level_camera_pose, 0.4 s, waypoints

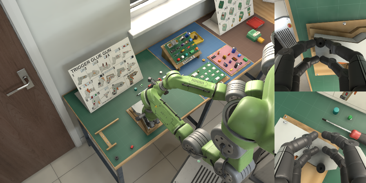R 64 1191 832, -49 85 21, 39 -1 92, 6, tips 18 -11 147, 18 10 146, -18 11 147, -18 -11 147. L 70 1197 654, 6 100 4, -53 0 85, 17, tips 19 16 146, 18 -16 147, -18 -8 143, -18 6 143. Base. Camera 2009, 0 81 58, 100 0 0
R516798458451585521539499592006t500500500i500500500m500500500r500500500 L518799414506600504447500585017t500500500i500500500m500500500r500500500 B500500500

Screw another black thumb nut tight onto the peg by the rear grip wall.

R516799458451585521539499592006r500497502 L517799414505600505429500571029t500506500i500495500m500489502r500512502
